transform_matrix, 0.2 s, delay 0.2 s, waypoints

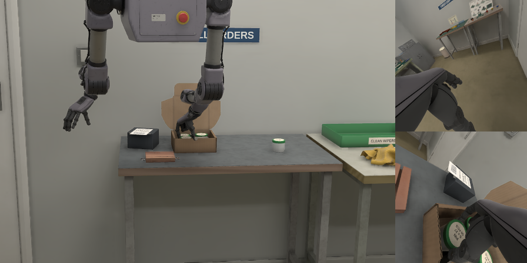R 471 -235 68, 12 -17 -98, 82 58 0, 39, tips 15 9 125, 24 80 126, 5 45 62, -12 43 55, -28 40 50. L 478 280 151, 13 1 -99, 44 -90 4, 96, tips 15 12 123, 26 -105 124, 5 -106 125, -16 -106 122, -40 -102 103. Base. Camera -1981 490 671, 93 -30 -22, -30 -95 1
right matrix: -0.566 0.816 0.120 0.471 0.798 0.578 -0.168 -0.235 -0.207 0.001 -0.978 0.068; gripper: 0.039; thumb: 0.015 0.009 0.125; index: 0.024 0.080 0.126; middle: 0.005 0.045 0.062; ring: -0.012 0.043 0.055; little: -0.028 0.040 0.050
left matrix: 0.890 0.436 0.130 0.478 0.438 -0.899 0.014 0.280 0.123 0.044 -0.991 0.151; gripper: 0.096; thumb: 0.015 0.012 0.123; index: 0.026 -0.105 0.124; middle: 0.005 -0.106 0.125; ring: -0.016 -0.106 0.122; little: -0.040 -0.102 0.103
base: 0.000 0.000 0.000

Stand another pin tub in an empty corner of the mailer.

right matrix: -0.565 0.816 0.121 0.475 0.799 0.578 -0.168 -0.235 -0.207 0.002 -0.978 0.064; gripper: 0.023; thumb: 0.017 0.024 0.124; index: 0.023 0.067 0.124; little: -0.027 0.040 0.051
left matrix: 0.890 0.437 0.130 0.478 0.439 -0.899 0.014 0.280 0.123 0.044 -0.991 0.152
